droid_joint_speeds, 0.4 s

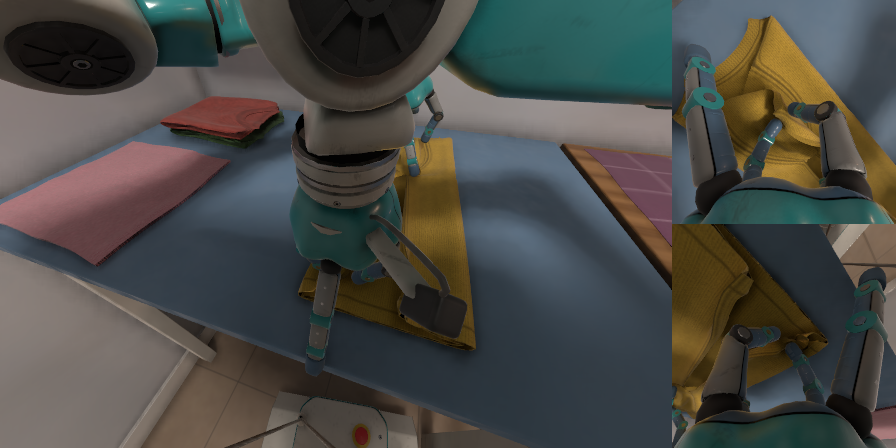R joints 66 12 -77 108 60 -96 24, 287 23 821, 8 -1 -100, 15 99 0, 13, tips 0 -15 122, 89 0 115, 0 11 121, -88 0 115. L joints 66 4 -46 49 -119 67 -50, 572 -72 842, 16 -45 -88, -13 -89 43, 14, tips 0 15 122, 88 0 115, 0 -13 121, -89 0 115. Torso joints 436. Base. Head 9 46. Camera 157 12 1029, 69 10 -72, 15 -99 0

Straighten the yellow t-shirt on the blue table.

[-0.01, 0.03, 0.01, 0.04, 0.00, 0.00, 0.02, 0.68, 0.000, -0.004, 0.002, 0.004, 0.000, -0.005, 0.000, 0.002, 0.002, -0.008, 0.000, -0.009, -0.02, 0.01, 0.00, 0.05, -0.01, -0.02, 0.03, 0.67, 0.000, 0.006, 0.000, 0.009, 0.000, -0.008, 0.000, -0.004, 0.001, -0.005, 0.000, -0.007, 0.000, 0.000, 0.000, 0.000, 0.00, 0.00]
